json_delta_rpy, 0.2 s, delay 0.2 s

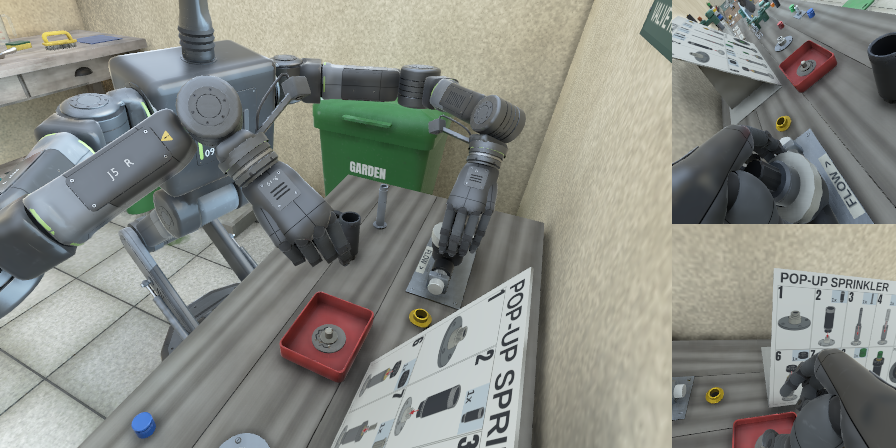R 515 -135 191, 11 41 -90, 97 -26 0, 24, tips 15 20 124, 16 74 125, 7 44 74, -10 40 66, -22 39 59. L 578 151 82, -1 1 -100, -22 98 1, 75, tips 14 -2 125, 21 -93 126, 4 -92 126, -13 -87 122, -28 -88 109. Base. Camera 769 -434 511, -52 63 -58, 76 65 2

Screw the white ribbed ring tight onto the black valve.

{"left": {"rotation": {"roll": -0.1, "pitch": 0.1, "yaw": 17.1}, "grip": 0.80, "index": {"index_x": 0.0, "index_y": 1.0, "index_z": 0.0}, "ring": {"ring_x": 0.0, "ring_y": -3.2, "ring_z": 0.0}, "little": {"little_x": 0.4, "little_y": -2.5, "little_z": -0.6}}}
